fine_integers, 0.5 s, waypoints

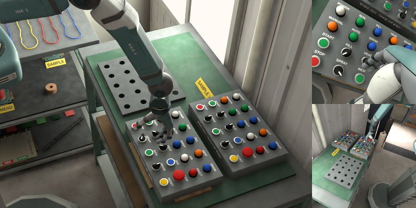R 432 -300 150, -52 31 -80, 69 -41 -60, 79, tips 15 0 125, 21 94 126, 4 94 125. Camera -113 -1072 1276, 41 56 -72, 82 -58 2
43162,-29996,14970,-22179,-12562,4196,7933,1492,-22,12484,2121,9395,12571,401,9427,12526

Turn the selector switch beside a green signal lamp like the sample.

45531,-28378,14939,-16271,-21069,7038,7949,1485,-22,12481,2114,9446,12554,404,9433,12528
